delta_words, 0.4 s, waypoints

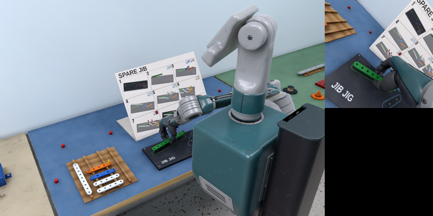R 10 773 1002, 1 100 2, -65 -1 76, 14, tips 15 32 124, 24 61 126, 6 61 126, -10 41 60, -22 40 54. Base. Camera 1615, -1 53 85, 100 2 0

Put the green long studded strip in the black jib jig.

R down 5 away 1 close 14t500506499i499496499m500498499r500500500l500500500 B500500500
